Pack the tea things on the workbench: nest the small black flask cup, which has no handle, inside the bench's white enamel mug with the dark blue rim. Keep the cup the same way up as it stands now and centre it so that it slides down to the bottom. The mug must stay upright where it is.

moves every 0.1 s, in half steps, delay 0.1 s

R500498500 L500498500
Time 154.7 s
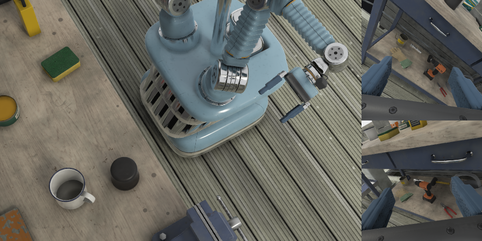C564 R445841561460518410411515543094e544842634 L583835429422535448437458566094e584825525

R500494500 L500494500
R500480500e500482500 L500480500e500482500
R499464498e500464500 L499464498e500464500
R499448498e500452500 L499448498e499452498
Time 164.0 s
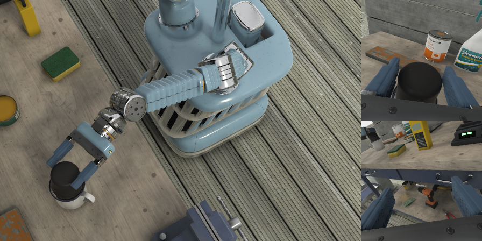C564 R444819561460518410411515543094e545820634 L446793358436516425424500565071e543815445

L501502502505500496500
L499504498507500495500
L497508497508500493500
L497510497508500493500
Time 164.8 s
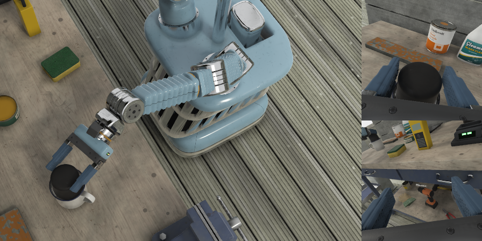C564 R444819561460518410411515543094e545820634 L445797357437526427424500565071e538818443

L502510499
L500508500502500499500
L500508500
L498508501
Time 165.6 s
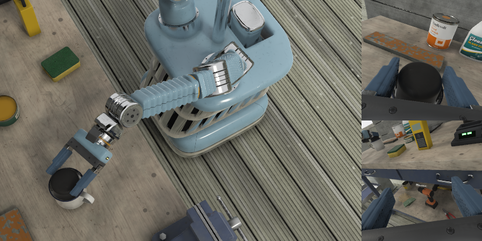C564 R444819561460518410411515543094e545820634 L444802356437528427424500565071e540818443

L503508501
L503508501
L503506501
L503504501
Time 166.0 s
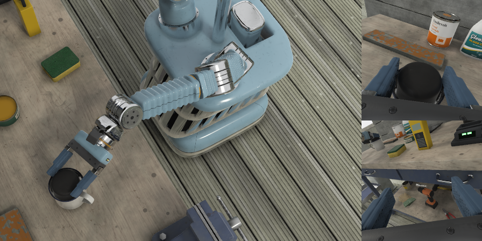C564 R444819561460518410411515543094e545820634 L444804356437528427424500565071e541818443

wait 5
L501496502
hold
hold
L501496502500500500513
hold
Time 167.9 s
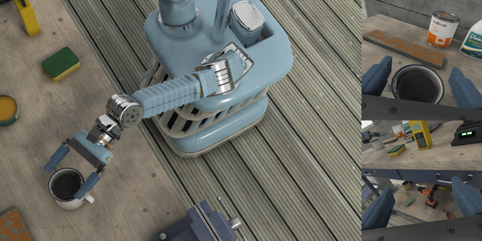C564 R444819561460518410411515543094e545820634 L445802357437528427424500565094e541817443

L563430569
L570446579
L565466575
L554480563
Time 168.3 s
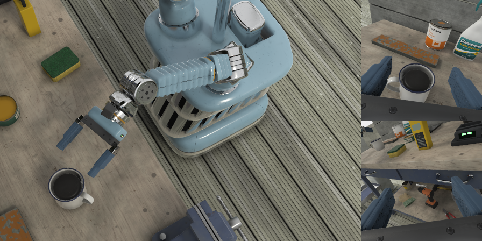C564 R444819561460518410411515543094e545820634 L455791369437527427424500565094e552809451

L535490539
L516496516
L503498503
hold
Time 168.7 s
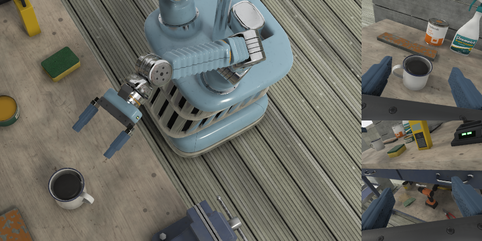C564 R444819561460518410411515543094e544820634 L462788378437528427424500565094e562804458

hold
hold
hold
hold
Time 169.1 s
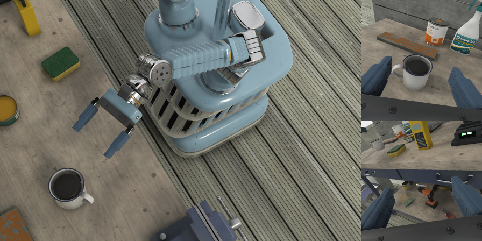C564 R444819561460518410411515543094e544820634 L462789378437528427424500565094e562804458

hold
hold
hold
hold
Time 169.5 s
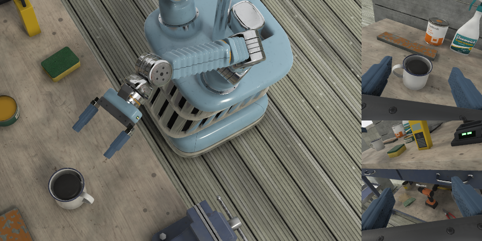C564 R444819561460518410411515543094e544820634 L462789378437528427424500565094e562804458

done
